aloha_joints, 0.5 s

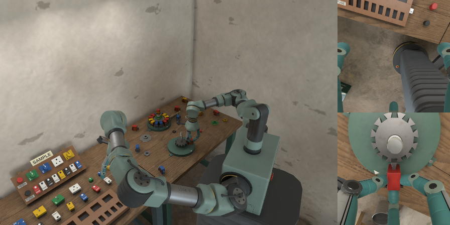R joints 87 66 -96 109 -124 97 -61, 443 -373 86, 2 1 -100, -26 -97 -1, 18, tips 0 -18 147, 16 9 147, -13 7 146. L joints 128 42 -105 88 -107 126 -59, 490 261 380, 0 0 -100, 50 -86 0, 142, tips 0 82 147, 71 -41 147, -71 -41 147. Torso joints 375. Base. Camera -61 844 1159, 40 -73 -55, -88 -47 -2
[2.228, 0.725, -1.839, 1.540, -1.867, 2.198, -1.023, 1.00, 0.000, 0.082, 0.147, 0.071, -0.041, 0.147, -0.071, -0.041, 0.147, 1.514, 1.160, -1.676, 1.903, -2.167, 1.690, -1.072, 0.13, 0.000, -0.018, 0.147, 0.016, 0.009, 0.147, -0.013, 0.007, 0.146, 0.375, 0.000, 0.000, 0.000]

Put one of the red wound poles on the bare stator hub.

[2.228, 0.725, -1.839, 1.540, -1.867, 2.198, -1.023, 1.00, 0.000, 0.082, 0.147, 0.071, -0.041, 0.147, -0.071, -0.041, 0.147, 1.484, 1.152, -1.678, 1.891, -2.174, 1.658, -1.058, 0.02, 0.001, -0.005, 0.141, 0.003, -0.003, 0.139, -0.006, 0.002, 0.142, 0.375, 0.000, 0.000, 0.000]
